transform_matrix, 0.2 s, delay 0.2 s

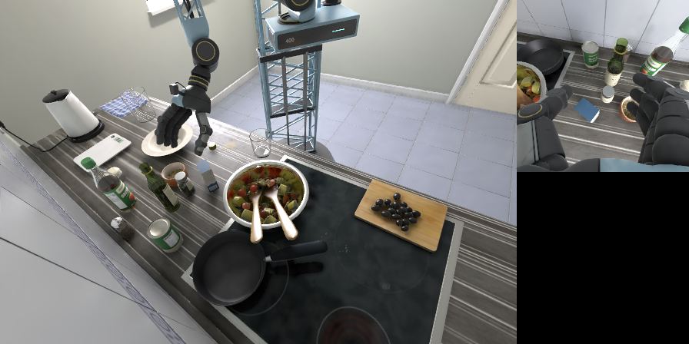R 594 -511 199, 62 -46 -63, -59 -81 1, 102, tips 0 -66 176, 30 59 178, 0 60 178, -30 59 178. Camera 1183 -305 635, -68 1 -73, 16 98 -13
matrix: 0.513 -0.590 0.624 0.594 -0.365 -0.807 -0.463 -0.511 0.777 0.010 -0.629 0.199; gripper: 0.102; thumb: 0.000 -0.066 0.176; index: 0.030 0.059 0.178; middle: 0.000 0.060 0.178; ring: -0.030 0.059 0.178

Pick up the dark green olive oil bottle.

matrix: 0.444 -0.618 0.648 0.598 -0.345 -0.786 -0.513 -0.552 0.827 0.005 -0.562 0.169; gripper: 0.096; thumb: 0.000 -0.062 0.176; index: 0.030 0.057 0.178; middle: 0.000 0.057 0.178; ring: -0.030 0.057 0.178
